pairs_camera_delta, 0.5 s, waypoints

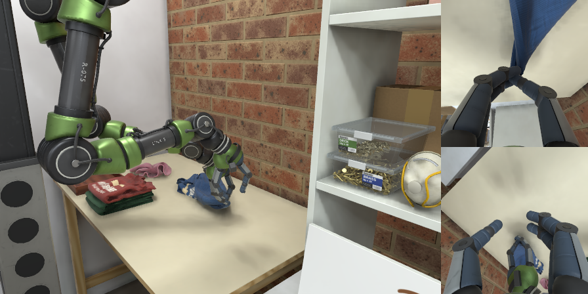R 39 134 1002, 15 92 37, -96 22 -17, 40, tips 0 -29 145, 12 28 146, -12 28 147. L 20 191 1177, 26 96 6, 82 -26 51, 0, tips 0 -2 141, 12 2 143, -12 -5 146. Base. Camera 587, 0 -96 -27

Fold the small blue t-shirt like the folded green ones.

R: position x=+0 y=+0 z=+0 grip=+1 thumb thumb_x=+0 thumb_y=+0 thumb_z=+0 index index_x=+0 index_y=+0 index_z=+0 middle middle_x=+0 middle_y=+0 middle_z=+0 | L: position x=+0 y=+2 z=+0 grip=+1 thumb thumb_x=+0 thumb_y=-22 thumb_z=-16 index index_x=+0 index_y=+17 index_z=-11 middle middle_x=+0 middle_y=+24 middle_z=-13 | base forward=+0 left=+0 turn_left=+0.0
